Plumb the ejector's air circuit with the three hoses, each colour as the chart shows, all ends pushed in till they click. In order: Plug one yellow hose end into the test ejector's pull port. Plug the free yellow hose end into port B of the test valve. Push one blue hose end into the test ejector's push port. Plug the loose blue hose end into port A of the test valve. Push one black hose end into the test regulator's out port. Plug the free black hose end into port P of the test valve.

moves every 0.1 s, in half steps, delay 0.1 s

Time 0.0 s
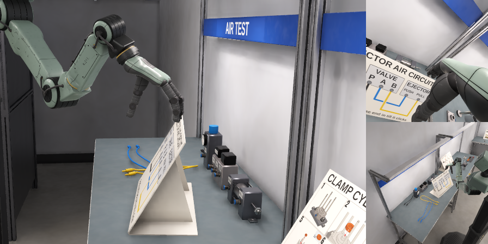C511 R482555564500600500598500483115t519487648i527625649m505626650r484626645e403549613

hold
Rm500498500
Ri497500500m500477498r500488501
Ri495500500m501448482r500451492
Ri493500499m502436455r502430465
Rm502454450r503441438
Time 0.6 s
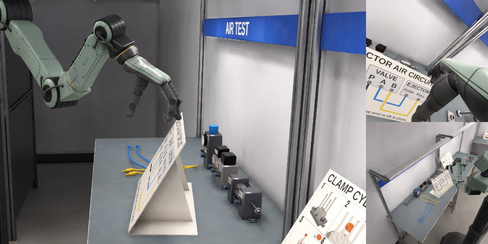C511 R482555564500600500598500483098t519487648i523624649m506585640r483591643e403549613

Rm502480465r504473445
Rm501496486
Rm500498492r500500491
Rm500500494
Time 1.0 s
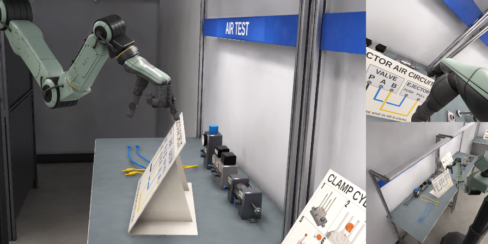C511 R482555564500600500598500483081t520487647i520621650m508553595r487549581e403549613

R500494500
R500482500e500482500
R500466500e500466500
R499454502e501456498
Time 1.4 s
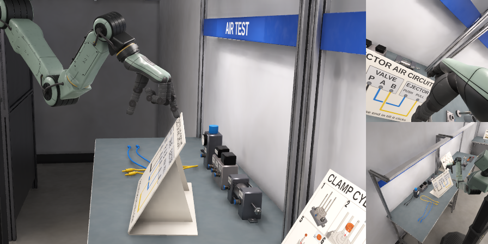C511 R482552564500600500598500483081t520487647i520621650m508553590r487548580e403547613

R499450502e502454499
R500454500e501456498
R500460500e500460500
R500462500e500462500
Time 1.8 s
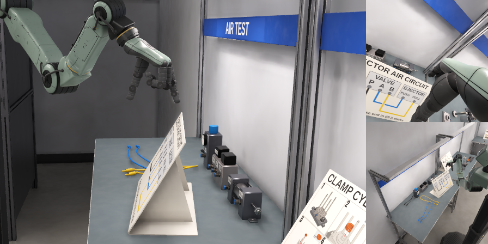C511 R482541564500600500598500483081t520487647i520621650m508553590r487548580e403537613

R500466500e499464502
R500478500e497472503
Re497488503
hold
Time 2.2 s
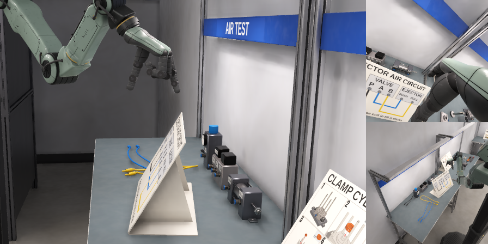C511 R482535564500600500598500483081t520487647i520621650m508553590r487548580e403529613

R500500500
hold
hold
B502500499
